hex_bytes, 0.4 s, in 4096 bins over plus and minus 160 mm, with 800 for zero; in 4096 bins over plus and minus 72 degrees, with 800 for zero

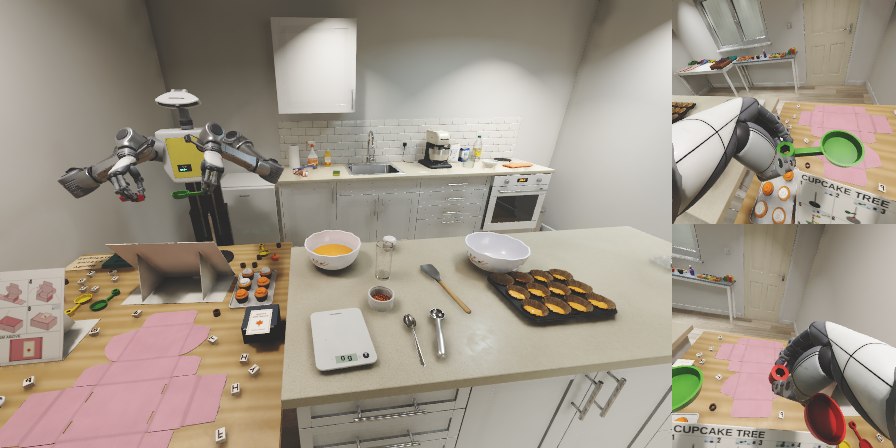R -709 310 947, 36 92 -17, -22 -9 -97, 19, tips 16 33 134, 26 68 135, 8 67 135, -11 47 60. L -498 311 1018, -30 92 -25, -63 0 78, 18, tips 16 -33 133, 26 -66 135, 7 -69 134, -11 -46 60. Base. Camera 779, 0 41 91, 100 1 0

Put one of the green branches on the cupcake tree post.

80B7FA803800800800F6D8008008008008008008008008008008008007F47F77FF800800800F7C800800800800800800800800800800800800800800800
